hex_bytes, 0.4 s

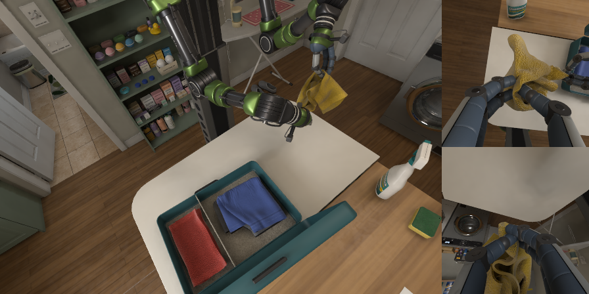R 215 623 542, 29 80 53, -91 6 41, 0, tips 0 -2 144, 12 -6 144, -12 4 148. L 311 509 667, 21 93 -29, -78 -2 -63, 0, tips 0 10 145, 12 -8 148, -12 -6 147. Base. Camera 895, -11 81 58, 99 13 0

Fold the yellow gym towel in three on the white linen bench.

78C8C069D91795274EFFF8008008008008008008008008007A77B2876814794788FFF800800800800800800800800800800800800
